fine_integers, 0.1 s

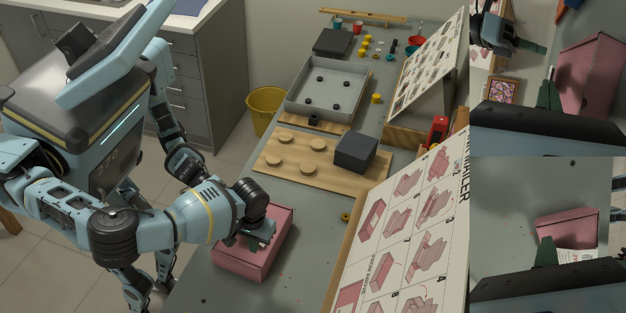R 556 -73 134, 0 1 -100, -100 3 0, 0. L 463 13 123, 91 -37 -17, -18 -1 -98, 0. Base. Camera 836 -634 1085, -35 63 -70, 91 42 -7
55572,-7295,13406,-21778,22535,104,0,46285,1293,12312,-11704,16076,-14267,10,0,0,0

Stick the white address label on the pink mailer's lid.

55620,-4529,12906,-21781,22535,105,20,46285,1293,11612,-11704,16076,-14274,0,-2,-2,-1
